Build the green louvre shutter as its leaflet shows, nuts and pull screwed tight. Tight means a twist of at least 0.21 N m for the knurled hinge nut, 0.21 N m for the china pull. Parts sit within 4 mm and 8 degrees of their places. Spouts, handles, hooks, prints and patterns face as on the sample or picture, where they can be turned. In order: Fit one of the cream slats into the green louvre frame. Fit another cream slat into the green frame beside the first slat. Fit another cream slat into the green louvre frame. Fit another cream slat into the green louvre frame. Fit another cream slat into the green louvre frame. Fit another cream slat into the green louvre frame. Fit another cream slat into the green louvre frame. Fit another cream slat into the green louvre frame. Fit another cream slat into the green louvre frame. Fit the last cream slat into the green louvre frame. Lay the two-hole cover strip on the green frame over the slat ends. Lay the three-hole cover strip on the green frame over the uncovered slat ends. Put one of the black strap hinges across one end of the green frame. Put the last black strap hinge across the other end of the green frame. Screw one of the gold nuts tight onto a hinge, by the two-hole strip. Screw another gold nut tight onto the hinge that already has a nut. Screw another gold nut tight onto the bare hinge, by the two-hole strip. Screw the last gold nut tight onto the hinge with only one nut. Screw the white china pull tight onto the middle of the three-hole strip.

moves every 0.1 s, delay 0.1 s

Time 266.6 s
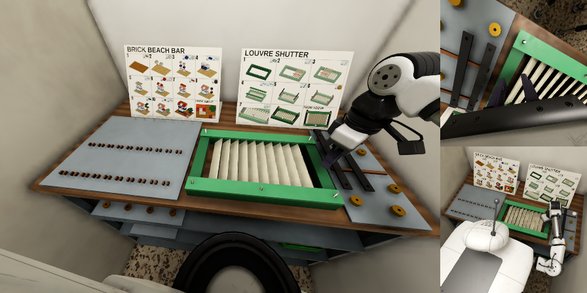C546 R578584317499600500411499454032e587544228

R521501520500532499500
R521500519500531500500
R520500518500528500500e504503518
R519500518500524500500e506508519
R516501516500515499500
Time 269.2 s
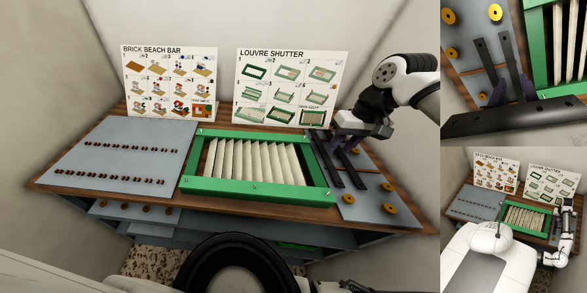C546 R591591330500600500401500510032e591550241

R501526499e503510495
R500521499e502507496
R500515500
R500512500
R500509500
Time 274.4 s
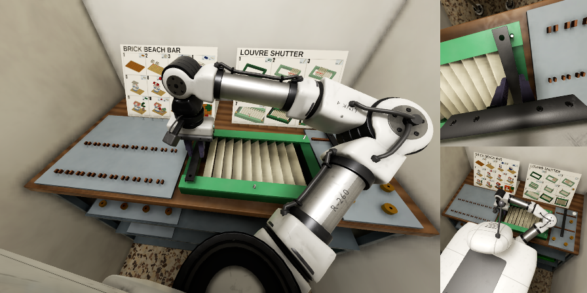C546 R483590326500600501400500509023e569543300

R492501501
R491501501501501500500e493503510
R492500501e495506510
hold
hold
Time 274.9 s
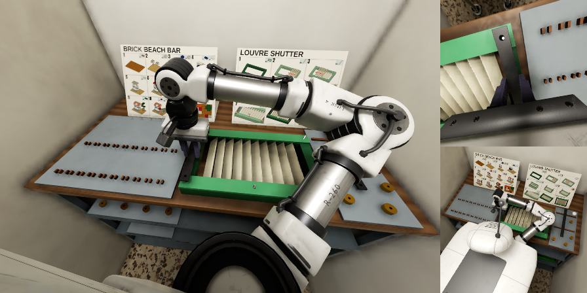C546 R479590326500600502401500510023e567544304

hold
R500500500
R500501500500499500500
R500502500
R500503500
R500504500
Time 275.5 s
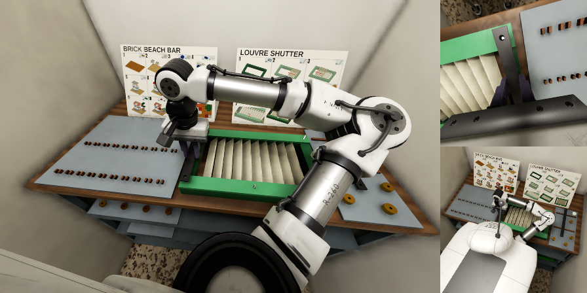C546 R479591326500600501400500509023e567545304

R500504500
R500504500
R500504500
R500504500500500500500
R500504500
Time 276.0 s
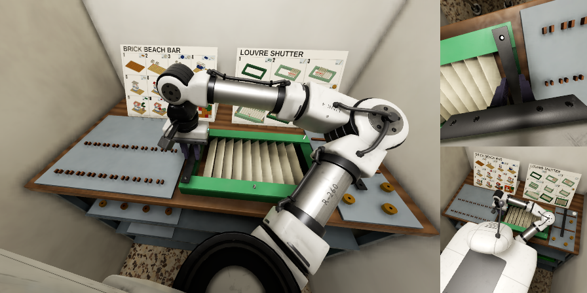C546 R479593326500600501400500509023e567546305

R500504500499500500500
R500504500
R500503500
R500502500500500500500
R500500500
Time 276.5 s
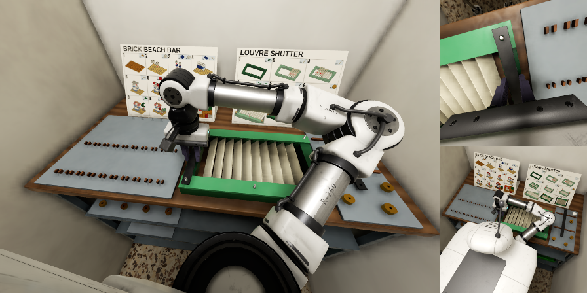C546 R479596326500600500400500509023e567547305

hold
hold
R500500500500500500510
R500500500500500500508
hold
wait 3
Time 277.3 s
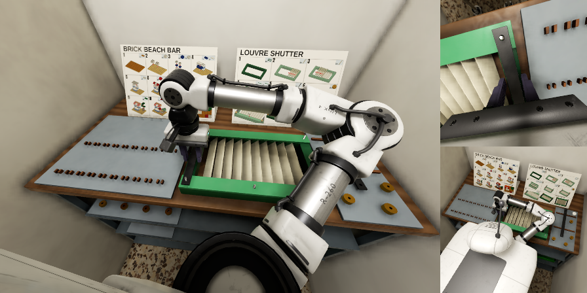C546 R479596326500600499400500509033e567547305

hold
hold
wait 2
R500493500
R502486500
R509479500
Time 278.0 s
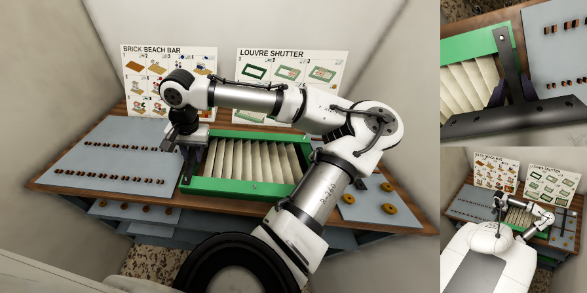C546 R479594326500600499400500509031e567546305

R521476500
R538478501e525503472
R554483500e534511462
R565490500e537512451
R568495500e534507443
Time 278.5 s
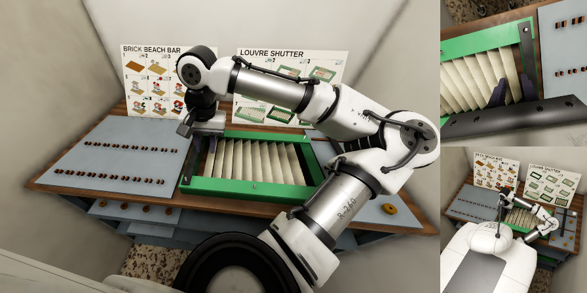C546 R496584326499600500400499509031e580549290

R569498500500501499500e528498436
R569499500e522501440
R569500500e516500442
R569501500e511503449
R569500500e505496451
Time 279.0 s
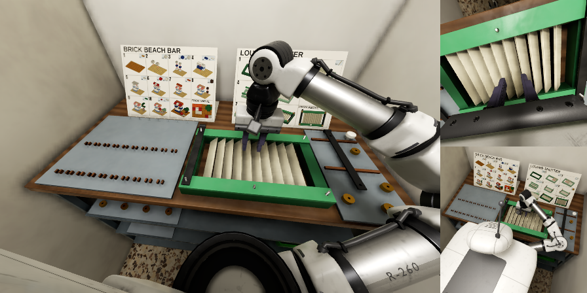C546 R531584327499600500400499510031e590550260

R569500500e503499459
R569500501e501498466
R568500501e499496470
R568500500e499498478
R568500500500501499500e501505487
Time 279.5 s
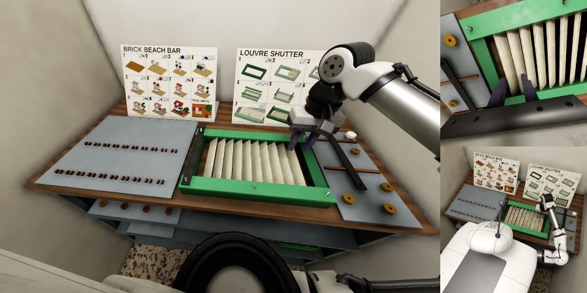C546 R562584328499600500400499510031e591550245

R568502501e503510494
R567504501e500501497
R561506501e497492498
R553506501e498495501
R537506502e501502504
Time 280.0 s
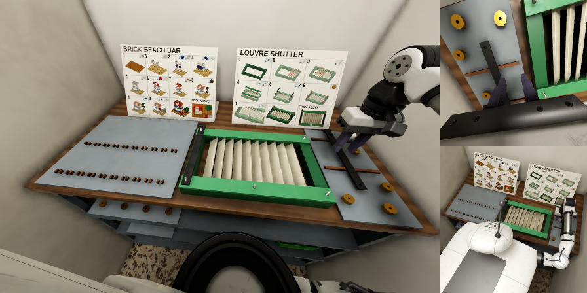C546 R598585328499600500401499511031e591550241

R523506502e502504504
R510504502
hold
hold
hold
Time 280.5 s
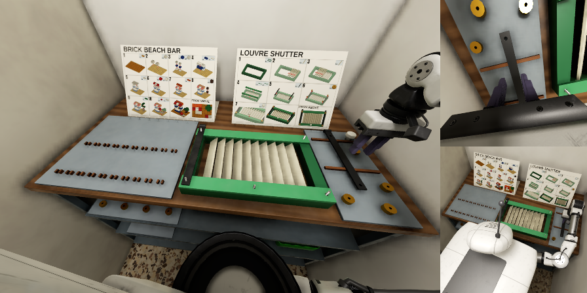C546 R607587328500600500401500511031e591551242

hold
hold
R500506500
R499514500
R499524499500499500500
R499529499
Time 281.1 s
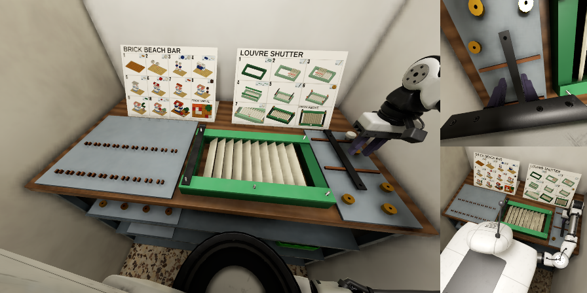C546 R607590328500600500401500511031e592554241

R500527499500499500500
R500520500e501506496
R500514500e500502497
R500511500e501504499
R500507500
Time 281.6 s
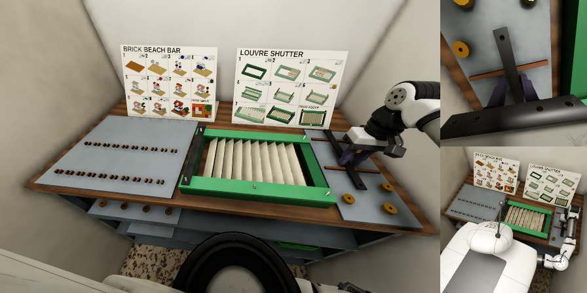C546 R606601328500600500400500509031e593557239

hold
hold
hold
R500500500500500500468
hold
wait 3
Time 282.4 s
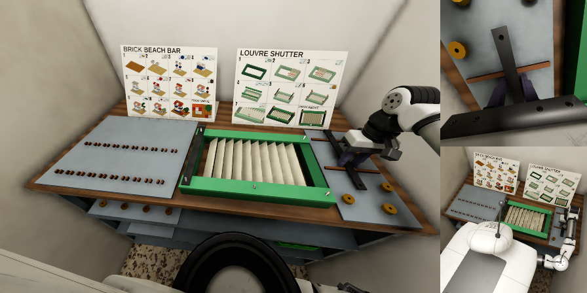C546 R606603328500600500400500510028e593559239

hold
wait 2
R500495500
R500488500
R500475500
R499466500
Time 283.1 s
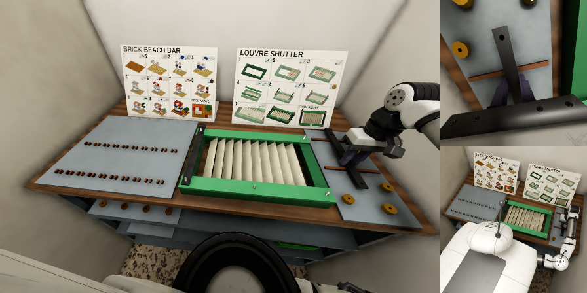C546 R606600328500600500400500509023e593558240

R495462498e494480501
R489467496e494482497
R477477490501500500500e495488489
R466489486e496494482
R458497483501500500500e495495476
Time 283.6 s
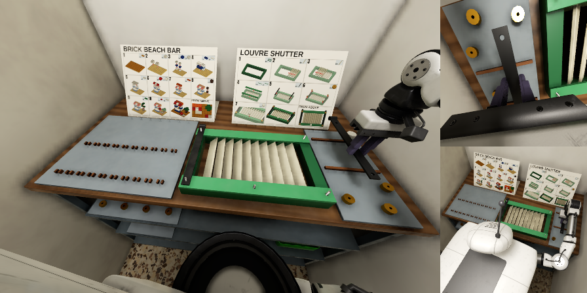C546 R598585324500600500400500509023e591550237

R455502482e495497477
R459506484e497501480
R467509487e498503485
R479510492501500501500e499503490
R488509495
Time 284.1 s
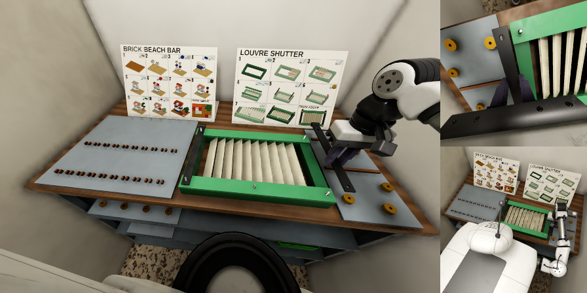C546 R581587317500600501400500509023e589549229

R495505498
hold
R500499500
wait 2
R497500501
R494500502
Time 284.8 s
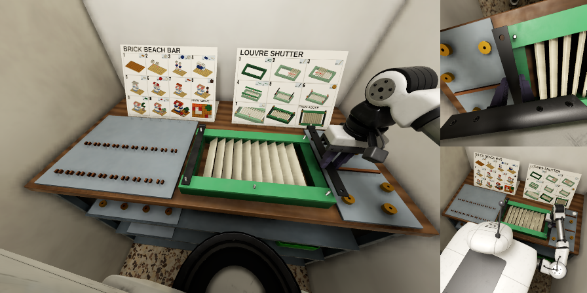C546 R579589316500600501400500509023e589550227

R492500502
R491500502501499500500
R491501502
R492501502
hold
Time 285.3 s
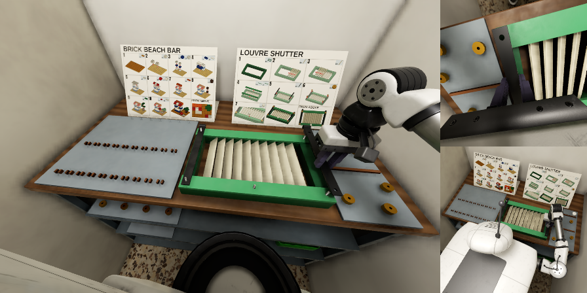C546 R575590317500600502400500509023e589550228

R498499501
hold
R500499500
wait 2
R500501500
R500503500
